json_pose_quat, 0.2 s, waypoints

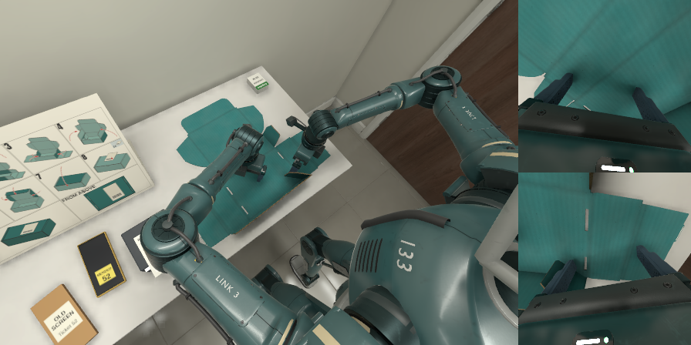R 404 -137 24, 1 0 -100, 40 -92 1, 110. L 474 54 16, 2 0 -100, -78 -62 -2, 109. Base. Camera 239 273 750, 25 -33 -91, -59 -80 13
{"right": {"position": [0.404, -0.137, 0.024], "rotation": [0.003, 0.979, 0.202, 0.006], "gripper": 0.110}, "left": {"position": [0.474, 0.054, 0.016], "rotation": [0.007, -0.900, 0.435, -0.009], "gripper": 0.109}, "base": [0.000, 0.000, 0.000]}

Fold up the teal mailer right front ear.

{"right": {"position": [0.381, -0.126, 0.022], "rotation": [0.005, 0.989, 0.144, 0.005]}, "left": {"position": [0.472, 0.055, 0.003], "rotation": [0.024, -0.901, 0.434, -0.014], "gripper": 0.110}}
